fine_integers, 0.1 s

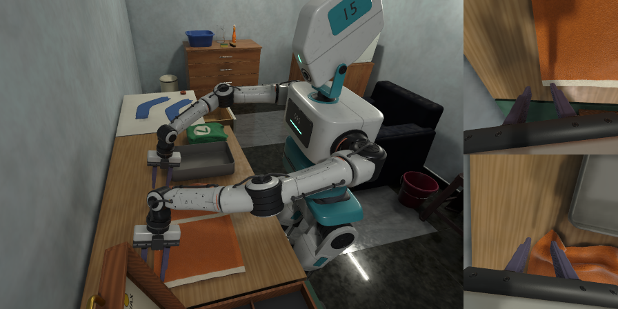R 658 -148 827, 23 1 -97, -97 -9 -23, 46. L 666 274 829, 21 35 -91, -97 -5 -24, 46. Base. Camera 522 726 1592, -16 -80 -58, -98 18 2
65788,-14809,82668,-21885,20063,-2382,4615,66554,27376,82901,-20174,18363,1203,4570,0,0,0

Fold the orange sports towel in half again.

64636,-14706,85728,-21901,20254,-2257,4315,65167,27286,85472,-20285,18612,1080,4270,-9,1,0
